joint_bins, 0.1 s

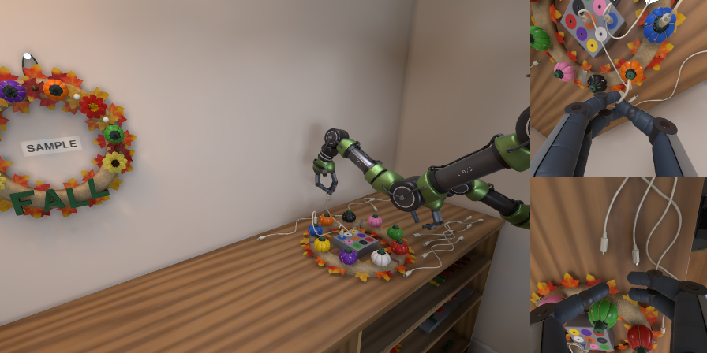R joints -44 -2 122 -29 -82 -138, 426 32 80, 12 8 -99, -99 4 -12, 22, tips 0 -20 129, 12 19 131, -12 19 131. L joints 4 43 77 -13 -94 -142, 715 260 193, -7 -22 -97, 72 67 -21, 0, tips 0 5 143, 12 -6 147, -12 1 144. Torso joints 612. Base. Camera -94 1071 630, 81 -49 -31, -53 -85 -3

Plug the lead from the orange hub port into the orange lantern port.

126 126 124 129 130 129 45 128 128 128 128 128 128 128 128 128 128 126 126 128 132 129 0 128 128 127 128 128 128 128 129 127 128 128 128 128
